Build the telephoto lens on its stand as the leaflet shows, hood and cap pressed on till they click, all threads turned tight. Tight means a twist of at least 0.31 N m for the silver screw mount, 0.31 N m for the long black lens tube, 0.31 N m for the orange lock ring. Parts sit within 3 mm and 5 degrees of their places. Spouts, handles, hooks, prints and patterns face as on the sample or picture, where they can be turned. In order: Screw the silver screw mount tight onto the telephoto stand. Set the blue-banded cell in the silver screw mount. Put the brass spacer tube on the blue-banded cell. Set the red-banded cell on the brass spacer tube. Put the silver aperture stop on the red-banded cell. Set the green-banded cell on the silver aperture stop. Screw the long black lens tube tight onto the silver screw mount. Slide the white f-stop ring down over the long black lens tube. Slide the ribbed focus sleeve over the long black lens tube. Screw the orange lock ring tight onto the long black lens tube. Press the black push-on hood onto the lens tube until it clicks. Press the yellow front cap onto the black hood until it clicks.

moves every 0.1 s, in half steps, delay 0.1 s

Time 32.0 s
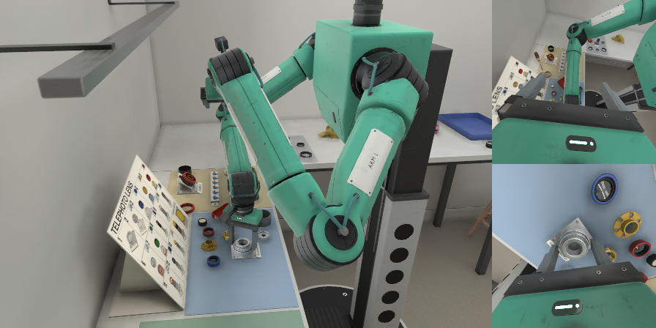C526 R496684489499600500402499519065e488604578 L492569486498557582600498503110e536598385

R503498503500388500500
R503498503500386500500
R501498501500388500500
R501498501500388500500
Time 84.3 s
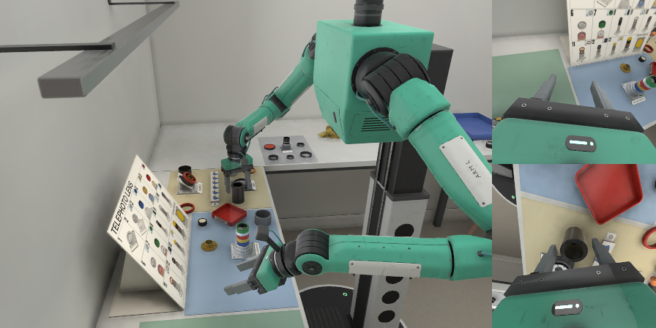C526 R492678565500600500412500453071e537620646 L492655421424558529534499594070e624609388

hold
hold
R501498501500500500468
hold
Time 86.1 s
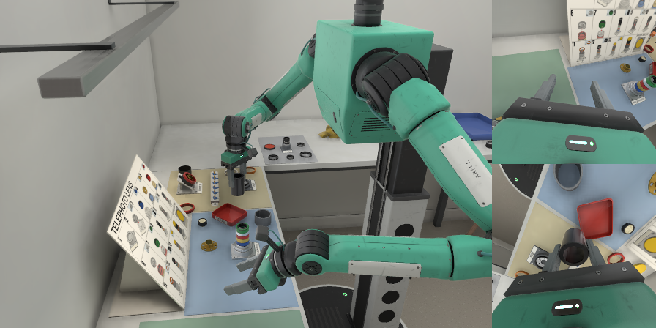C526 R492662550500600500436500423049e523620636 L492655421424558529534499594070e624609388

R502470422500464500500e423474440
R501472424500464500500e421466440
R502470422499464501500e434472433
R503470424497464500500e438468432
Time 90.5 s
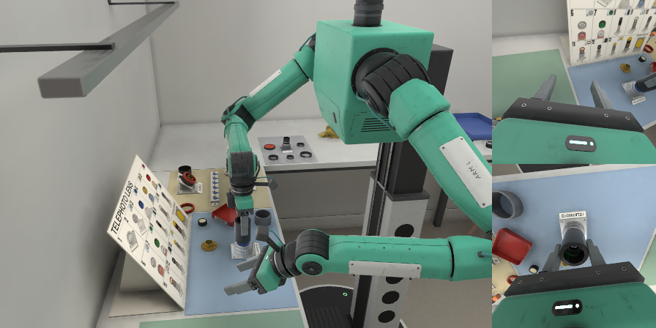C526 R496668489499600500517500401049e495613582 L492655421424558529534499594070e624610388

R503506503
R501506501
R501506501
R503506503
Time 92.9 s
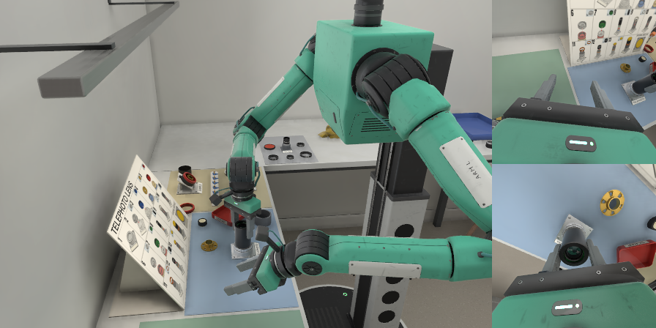C526 R496672489500600500436500577049e505625581 L492655421424558529534499594070e624610388

R503500503500612500500e494496500
R503500503500612500500e500500497
R503500503500614500500e503502497
R503500503500614500500e500500497
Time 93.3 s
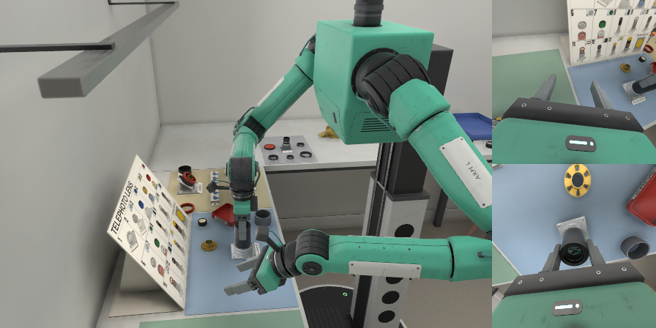C526 R496672489500600500513500599049e505624581 L492655421424558529534499594070e624610388

R503500503500612500500
R501500501500612500500e536530492
R501500501500614500500
R501500501499610499500
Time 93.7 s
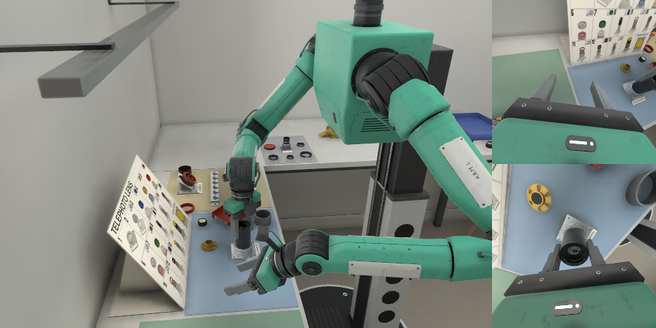C526 R496672489499600500581501558049e509628581 L492655421424558529534499594070e624610388

R501500501499594499500
R501500501500574500510e559538476
R501500501500542500509e549530480
R503500503499516499500
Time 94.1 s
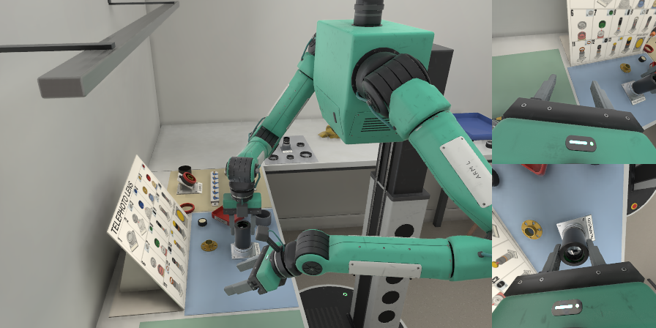C526 R496672489499600500600501493053e520635577 L492655421424558529534499594070e624610388

hold
hold
R501498501
hold
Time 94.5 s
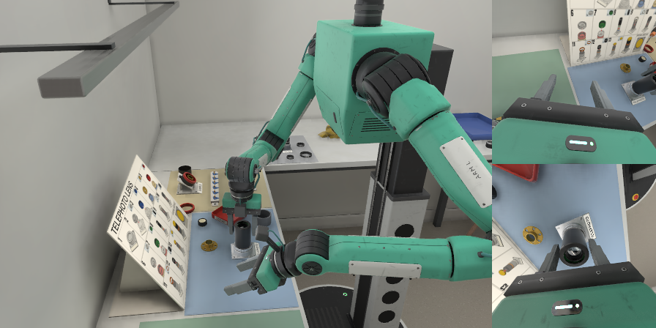C526 R496672489500600500599500486058e523637576 L492655421424558529534499594070e624610388

hold
R501498501500472500500
R501496501500444500500
R500496503500418500500
R501498501500400500500e427448521
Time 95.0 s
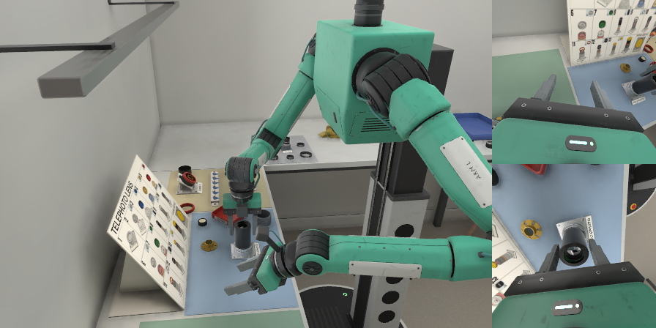C526 R496672489500600500600500506058e520635577 L492655421424558529534499594070e624610388

R501498501499392501500
R501498504500390500500
R503498503500390500500
R501498501500390500500
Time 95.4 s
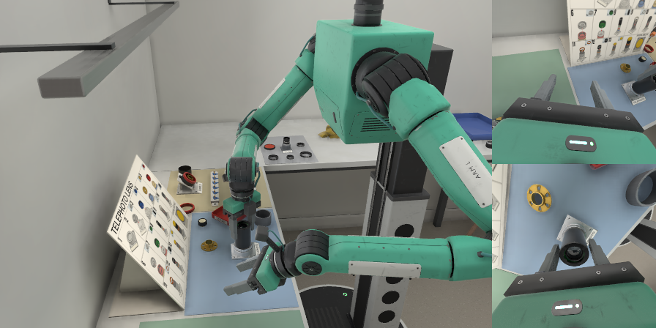C526 R496672489499600500568500573058e506625581 L492655421424558529534499594070e624610388

R501498501499390499500
R501498501499390499500
R503498503500390500500
R503498503500390500500
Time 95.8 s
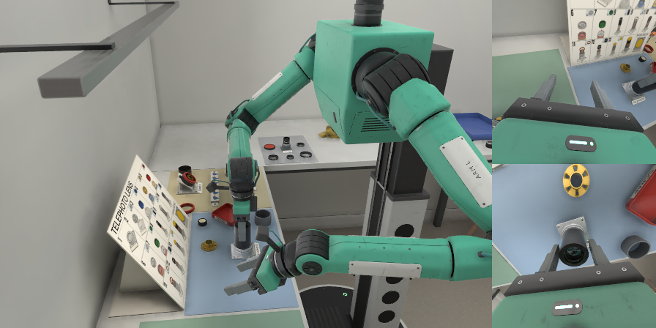C526 R496672489500600500494500600058e497615582 L492655421424558529534499594070e624609388

R501498501500392500500
R501498501500392500500
R501498501500390500500e478466493
R501498501500390500500
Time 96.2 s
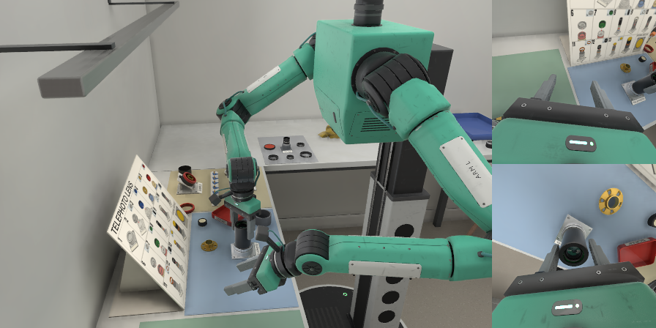C526 R496672489499600501424499566058e490606580 L492655421424558529534499594070e624609388

R501498501500390500500
R501496501499390499500
R503498503499390499500
R501498504500390500500
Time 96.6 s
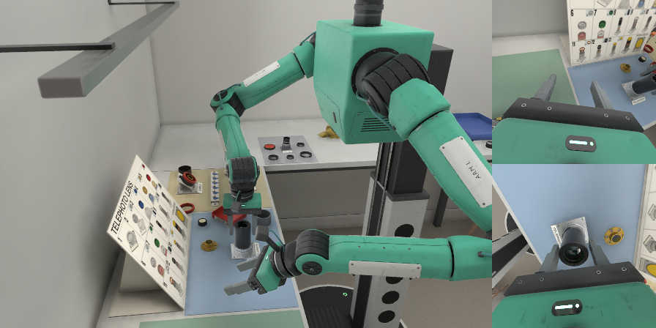C526 R496672489499600501400499491058e485598579 L492655421424558529534499594070e624609388

R500498503500392500500
R501498501500390500500
R503498500500390500500
R501498501500390500500
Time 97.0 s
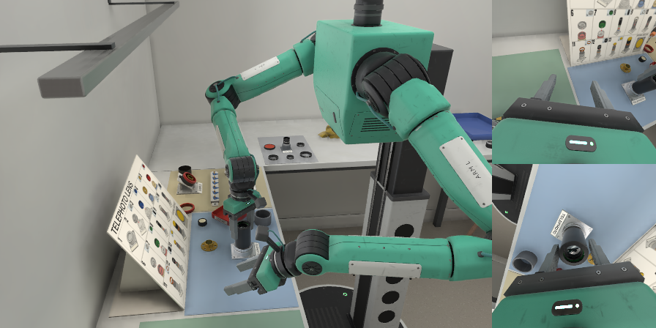C526 R496672489499600500438500422058e481590576 L492655421424558529534499594070e624609388

R501498501500390500500
R503498503500390500500
R503498503500390500500
R501498501500394500500
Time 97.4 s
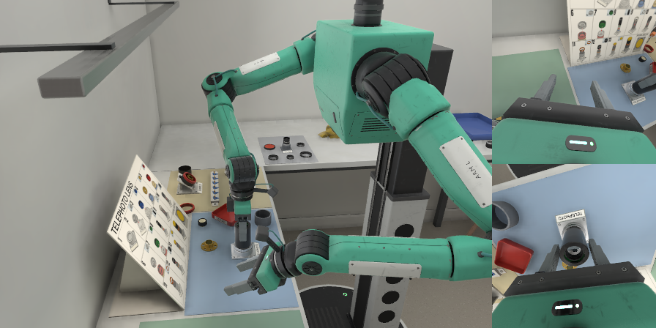C526 R496672489499600500513500401058e479582573 L492655421424558529534499594070e624609388

R501498501500408500500
R500498503500428500500
R501498501500460500500
hold
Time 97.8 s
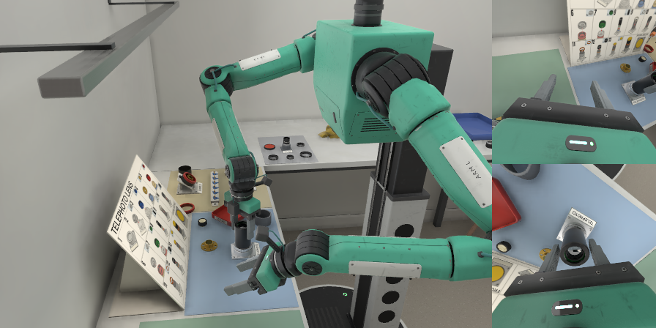C526 R496672489499600500572500431058e477576570 L492655421424558529534499594070e624609388

R503498503500498500500
R503498503500500500481
hold
hold
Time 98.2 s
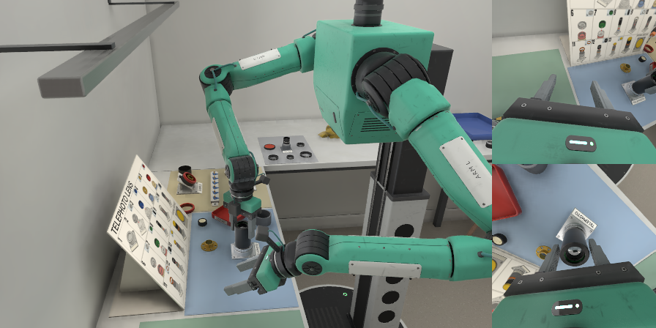C526 R496672489499600500576500435057e477576570 L492655421424558529534499594070e624609388

hold
hold
hold
R500498503500528500500
R500500503500558500500
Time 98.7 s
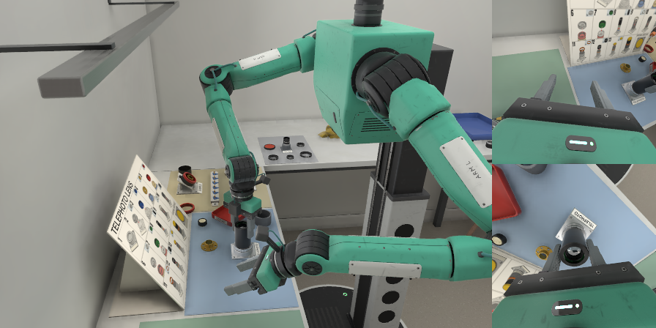C526 R496672489500600500576500435049e477576570 L492655421424558529534499594070e624610388

R500500503500584500500
R500500503500600500500
R500500503500610500500
R500500503500612500500
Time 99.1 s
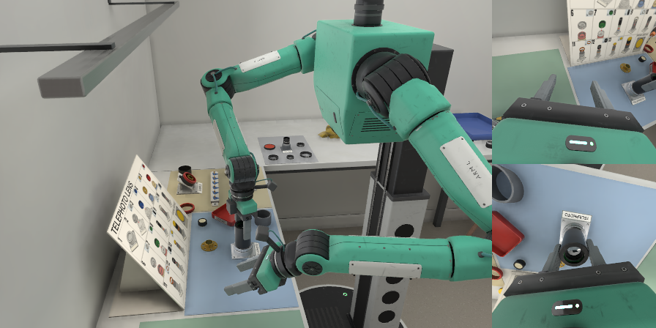C526 R496672489499600500531500405049e478580572 L492655421424558529534499594070e624610388

R500500503500612500500
R500500503500612500500e515544516
R500500503500612500500
R500500503500612500500
